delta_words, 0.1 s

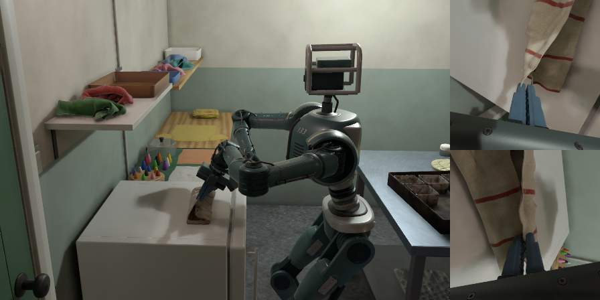R -67 715 1640, -82 57 4, -57 -82 4, 6. L -90 668 1456, -50 87 3, 87 50 -6, 2. Base. Camera 773, 0 32 95, 100 0 0

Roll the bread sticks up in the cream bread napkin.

R left 1 down 1 away 1 open 2 L right 0 tipaway 0 close 2 B500500500
